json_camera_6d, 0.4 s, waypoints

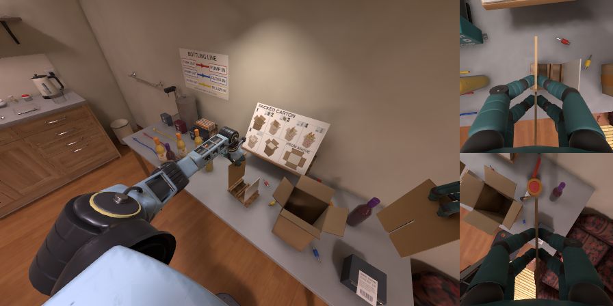R 505 125 363, 3 54 84, 99 10 -10, 0, tips 19 -6 130, 19 6 130, -19 6 130, -19 -6 130. L 42 48 840, 21 55 80, 72 47 -52, 0, tips 19 5 131, 19 -7 130, -19 -7 130, -19 5 130. Base. Head 38 42. Camera 846, 0 -74 -67
{"right": {"position": [0.505, 0.125, 0.363], "rotation": [0.134, -0.835, 0.534, 0.991, 0.097, -0.097], "gripper": 0.000, "thumb": [0.019, -0.006, 0.130], "index": [0.019, 0.006, 0.130], "middle": [-0.019, 0.006, 0.130], "ring": [-0.019, -0.006, 0.130]}, "left": {"position": [0.042, 0.048, 0.840], "rotation": [0.665, -0.685, 0.296, 0.715, 0.471, -0.516], "gripper": 0.000, "thumb": [0.019, 0.005, 0.131], "index": [0.019, -0.007, 0.130], "middle": [-0.019, -0.007, 0.130], "ring": [-0.019, 0.005, 0.130]}, "base": [0.000, 0.000, 0.000], "head": [0.662, 0.733]}

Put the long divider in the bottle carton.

{"right": {"position": [0.505, 0.125, 0.363], "rotation": [0.134, -0.835, 0.534, 0.991, 0.096, -0.098], "gripper": 0.000, "thumb": [0.019, 0.016, 0.117], "index": [0.019, -0.030, 0.100], "middle": [-0.019, -0.029, 0.100], "ring": [-0.019, 0.028, 0.103]}, "left": {"position": [0.085, -0.035, 0.747], "rotation": [0.729, -0.663, 0.172, 0.630, 0.552, -0.547], "gripper": 0.000, "thumb": [0.019, -0.022, 0.112], "index": [0.019, 0.028, 0.103], "middle": [-0.019, 0.030, 0.102], "ring": [-0.019, -0.028, 0.103]}, "base": [0.000, 0.000, 0.000], "head": [0.661, 0.733]}
